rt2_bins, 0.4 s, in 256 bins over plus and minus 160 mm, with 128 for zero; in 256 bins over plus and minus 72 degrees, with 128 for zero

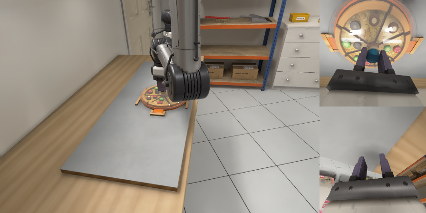R 208 -341 127, 0 0 -100, 64 -77 0, 35. L 159 29 79, 1 0 -100, 9 100 0, 31. Base. Camera -70 800 495, 26 -80 -54, -96 -27 -6

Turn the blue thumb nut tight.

0 128 128 128 128 128 128 160 128 128 128 128 128 41 187 128 128 128
